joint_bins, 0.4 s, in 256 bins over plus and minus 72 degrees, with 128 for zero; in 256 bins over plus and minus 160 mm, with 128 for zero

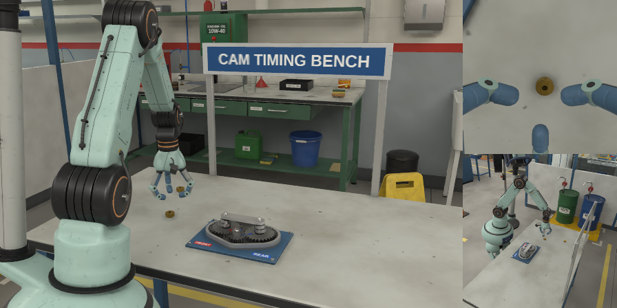R joints -26 21 114 -6 38 -81, 380 195 70, 0 -1 -100, -38 92 0, 46, tips 0 -31 132, 26 16 133, -26 16 133. Torso joints 276. Base. Camera -507 -695 581, 77 57 -29, 59 -80 -2

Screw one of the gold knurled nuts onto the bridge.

126 133 127 128 125 105 82 128 128 128 128 128 128 128 128 128 128 128 128 128
